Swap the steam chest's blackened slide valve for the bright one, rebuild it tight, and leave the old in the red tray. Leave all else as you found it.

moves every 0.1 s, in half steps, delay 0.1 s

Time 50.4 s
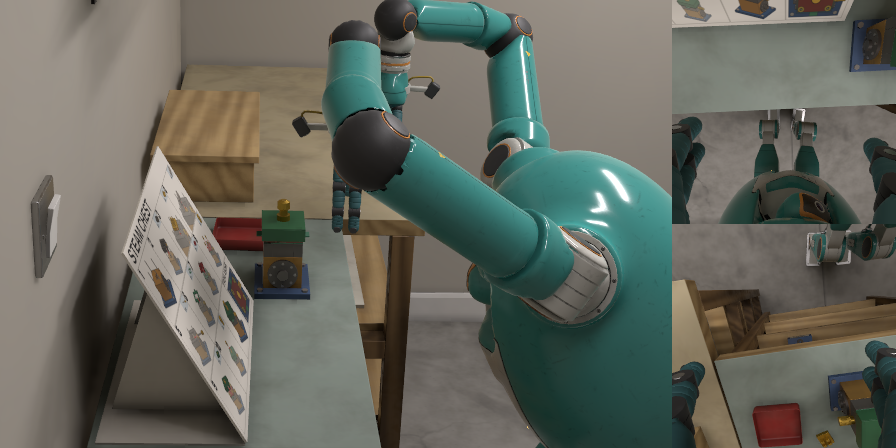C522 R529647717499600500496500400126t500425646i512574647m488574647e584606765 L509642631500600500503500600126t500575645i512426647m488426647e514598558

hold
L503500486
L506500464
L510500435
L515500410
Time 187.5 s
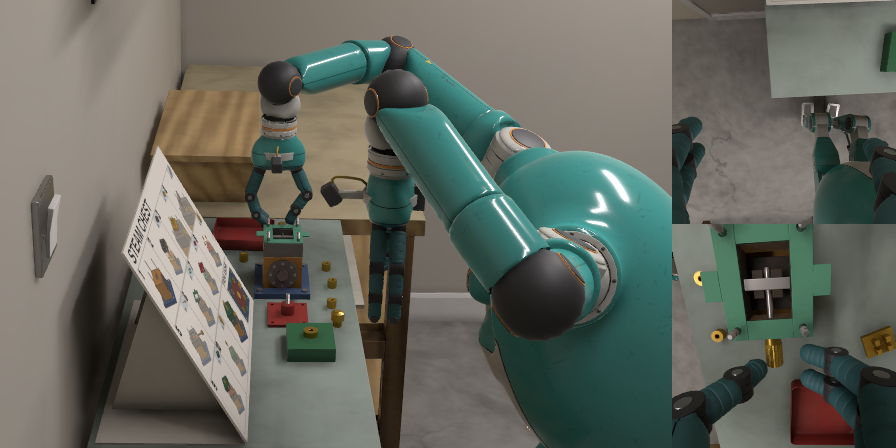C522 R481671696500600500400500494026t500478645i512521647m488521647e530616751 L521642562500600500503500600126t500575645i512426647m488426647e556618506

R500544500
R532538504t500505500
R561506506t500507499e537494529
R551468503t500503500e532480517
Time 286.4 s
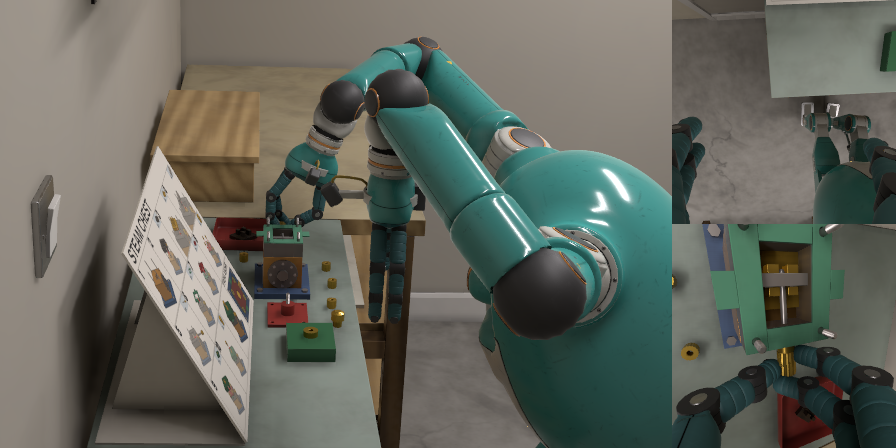C522 R485674695463593497407463494000t500490644i512515646m488498641e544619762 L521642562500600500503500600126t500575645i512426647m488426647e557618506

R491496500502500462500t500529481i500469484m500496499
R491498500504500463500t500528483i500471486m500490494e459490466
R491498500504498463500
R491500500504498463500
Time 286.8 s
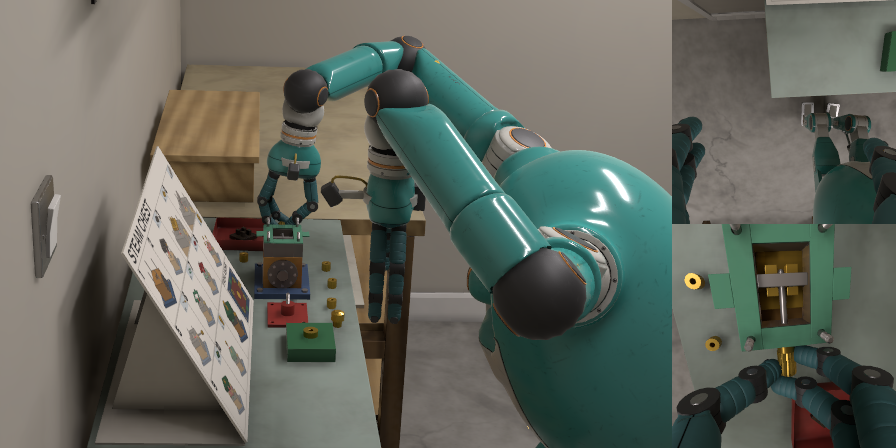C522 R485674695490599499401490494000t500490644i512515646m488496641e536617757 L521642562500600500503500600126t500575645i512426647m488426647e556618506

R490500501504498463500
R491500500504498463500
R491502500504500463500
R491504500502500462500
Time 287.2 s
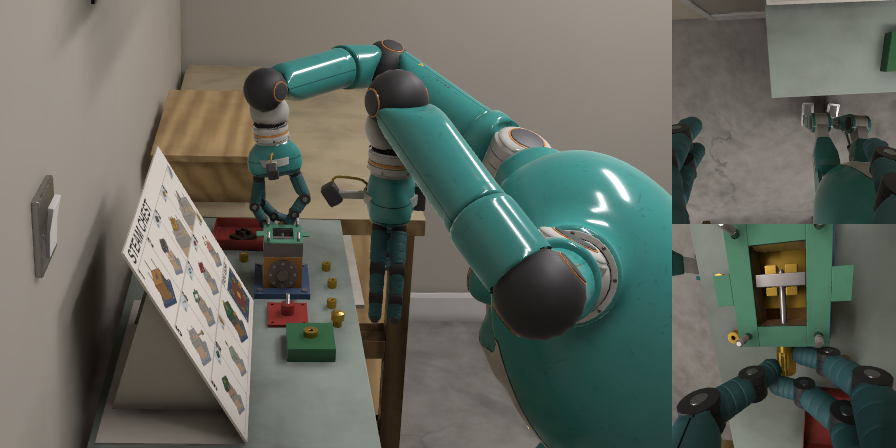C522 R484673695517599501402517494000t500490644i512514646m488495640e527618749 L521642562500600500503500600126t500575645i512426647m488426647e556618506

R493504501502498462500
R496506500503498470500
hold
hold
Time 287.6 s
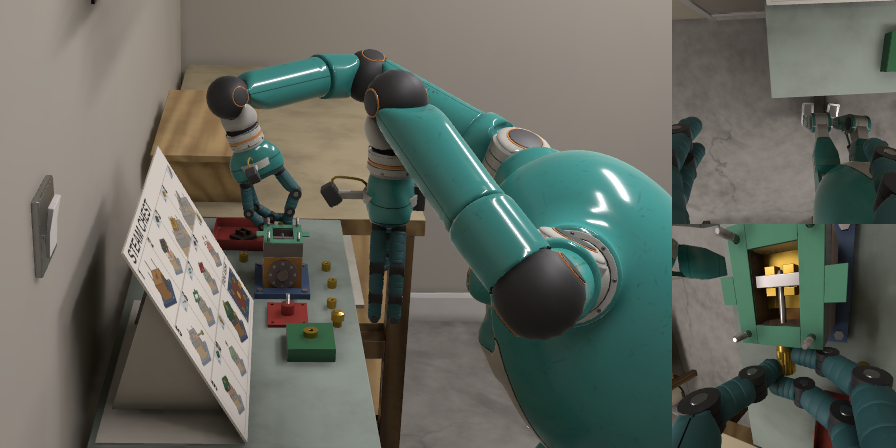C522 R483673695539592501408539495000t500490645i512513645m488495640e519621741 L521642562500600500503500600126t500575645i512426647m488426647e556618506

hold
Rt500516492i500485494m500496497
Rt500499500i500499500m500499500
Rt500499500i500501500m500502500
Rt500498500i500502500m500503500
Rt500497499i500504500m500505500
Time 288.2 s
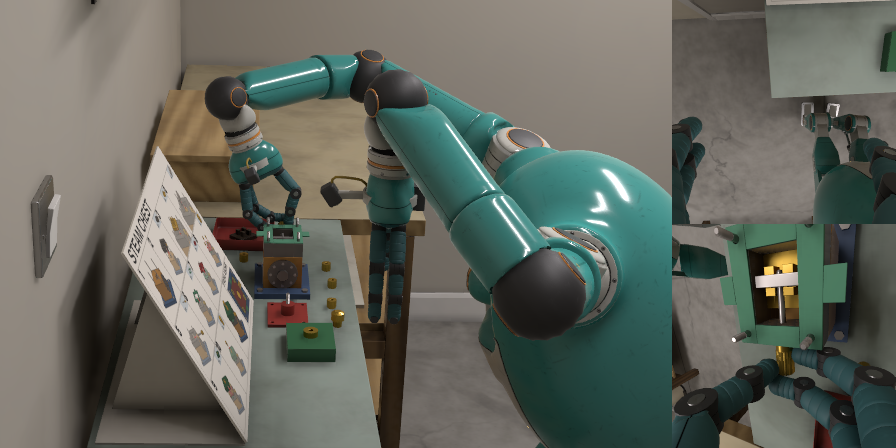C522 R483673695539592502408539494001t500487645i512515645m488495640e519621740 L521642562500600500503500600126t500575645i512426647m488426647e556618506

Rt500492500i500508501m500517504
R500502500t500487500i500513501m500528506
Rt500490501i500509501m500531506
Rt500495500i500502500m500527503
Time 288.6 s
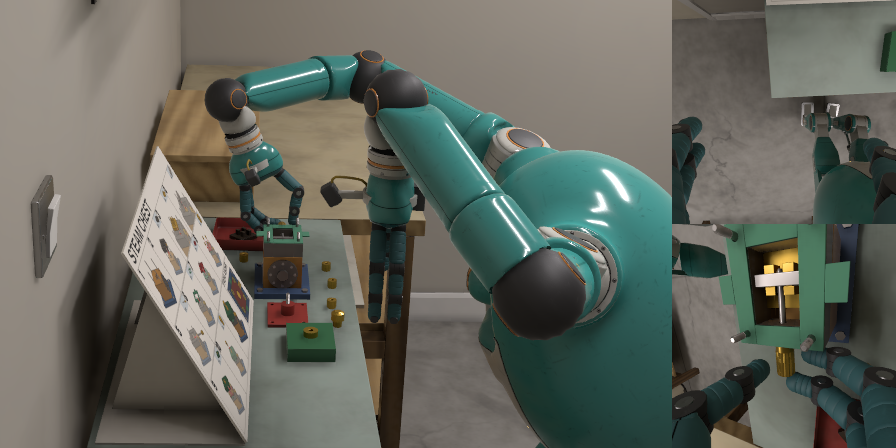C522 R483674695540592502408540494025t500477645i512524646m488514644e518621740 L521642562500600500503500600126t500575645i512426647m488426647e556618506

Rt500499500i500498500m500508501
R500494500499500506500m500497500e511486506
R502482501499500518500
R504472500499500527500
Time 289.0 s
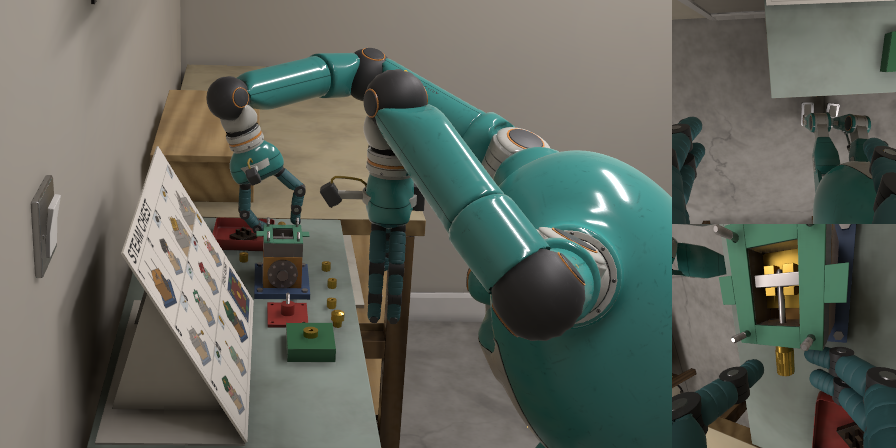C522 R483673695536593502407536494034t500475645i512524646m488527646e519620741 L520642562500600500503500600126t500575645i512426647m488426647e556618506

R504472500499500527500
R504470497498500520500
R500460491
R502454471500500504500
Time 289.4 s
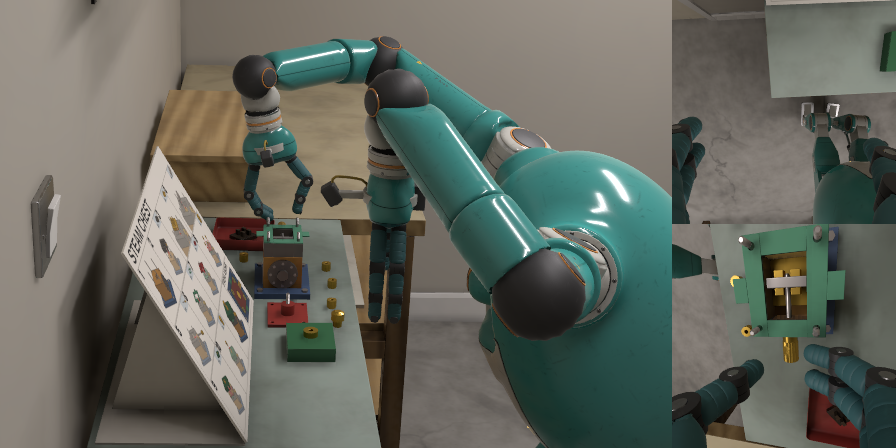C522 R484666695520598501402520494032t500475645i512524646m488524646e525616746 L521642562500600500503500600126t500575645i512426647m488426647e556618506

R507456440501500507500
R510466414499500511500
R513484400498500512500e478474452
R513500400498498512500e478478449
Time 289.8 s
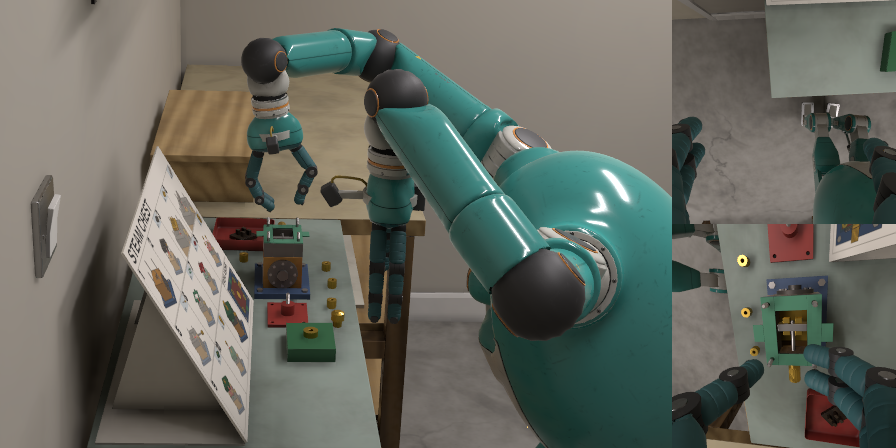C522 R485658680514599501401514494032t500475645i512524646m488524646e523611740 L521642562500600500503500600126t500575645i512426647m488426647e556618506

R513510414499500511500e478486452
R510526428500500509500
R508546439500500509500
R509566441498500508500
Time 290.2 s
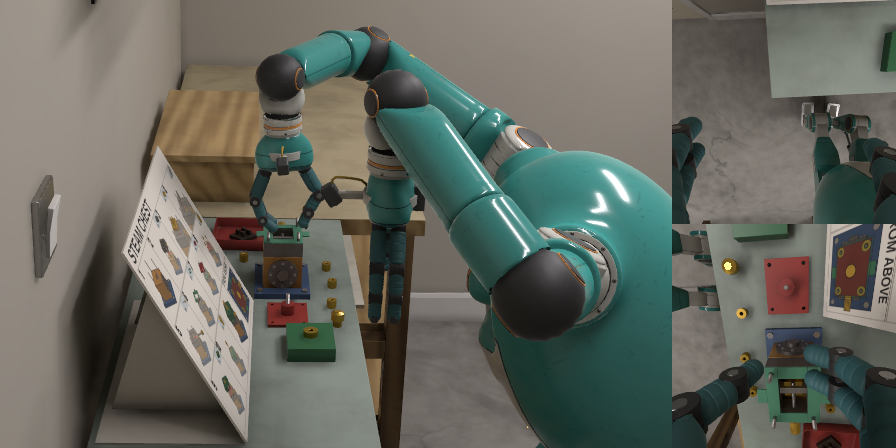C522 R488662662506600501400506493032t500475645i512524646m488524646e518608729 L521642562500600500503500600126t500575645i512426647m488426647e556618506

R507574440498500508500
R507568445499500506500e477516463
R506552460498500504500
R503530479498500504500
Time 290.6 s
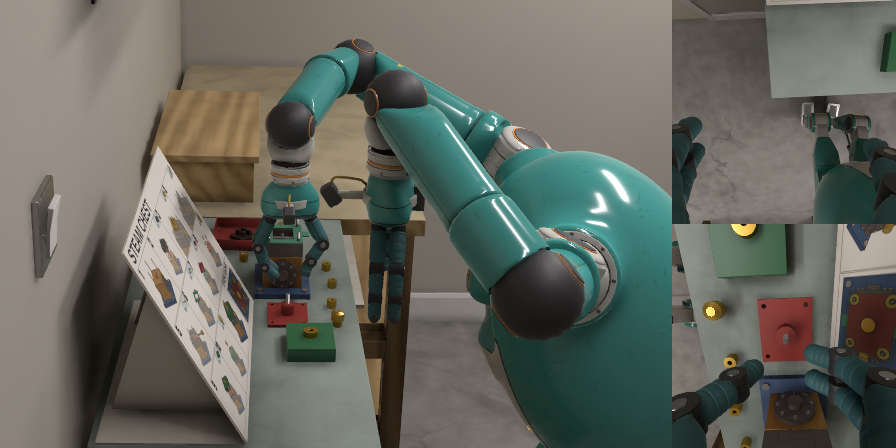C522 R489677650501600501400501493032t500475645i512524646m488524646e512612721 L520642562500600500503500600126t500575645i512426647m488426647e556618506

R501512494
hold
hold
R500514500
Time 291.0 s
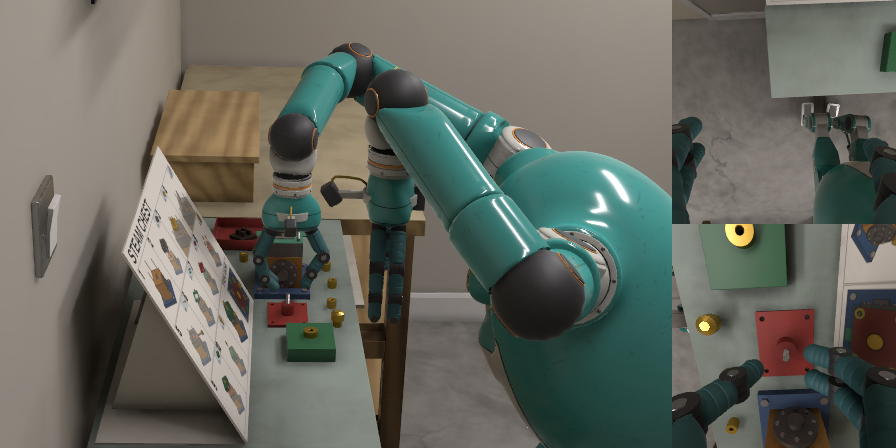C522 R489679648500600500400500493032t500475645i512524646m488524646e511613719 L521642562500600500503500600126t500575645i512426647m488426647e556618506

R502528501
R502536501
R500534500
R500530500
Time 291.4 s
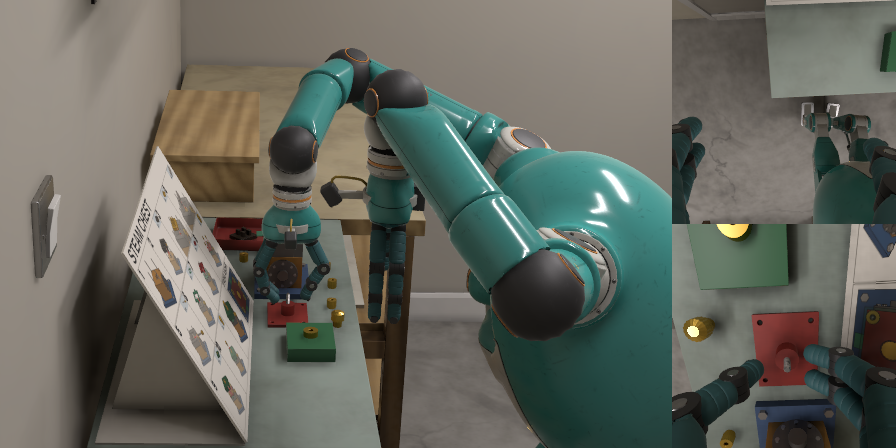C522 R489685648500600500400500493032t500475645i512524646m488524646e510616719 L521642562500600500503500600126t500575645i512426647m488426647e556618506

R500522500
R500512500
hold
hold
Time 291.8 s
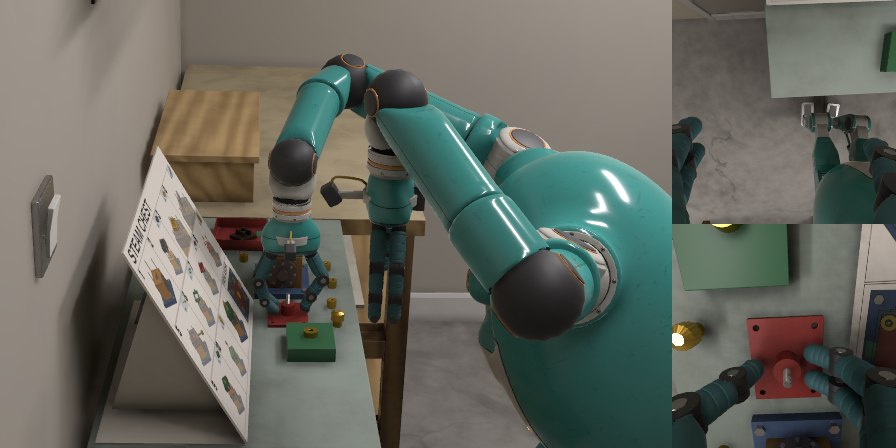C522 R489689648500600500400500493032t500475645i512524646m488524646e509618719 L521642562500600500503500600126t500575645i512426647m488426647e556618506

Rt500503500i500497500m500497500
Rt500504500i500496500
Ri500496500m500496500
Rt500504500i500496500m500496500
Rt500504500i500496500
Rt500504500i500496500m500496500
